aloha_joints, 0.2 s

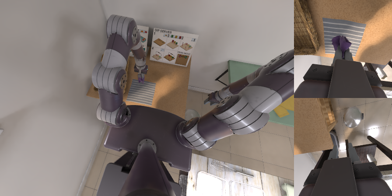R joints 34 27 23 114 1 15 -36, 331 -377 999, 1 1 -100, 0 -100 -1, 34. L joints -3 34 22 101 0 23 2, 438 165 997, -1 1 -100, -1 -100 -1, 12. Torso joints 840. Base. Camera -1 2 1690, 35 10 -93, 25 -97 -1
[-0.048, 0.587, 0.391, 1.761, -0.003, 0.407, 0.036, 0.13, 0.597, 0.480, 0.402, 1.996, 0.021, 0.253, -0.620, 0.36, 0.840, 0.000, 0.000, 0.000]

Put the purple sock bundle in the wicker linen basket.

[-0.044, 0.585, 0.392, 1.763, 0.007, 0.404, 0.024, 0.07, 0.596, 0.477, 0.403, 1.998, 0.018, 0.251, -0.617, 0.36, 0.840, -0.006, 0.044, 0.000]
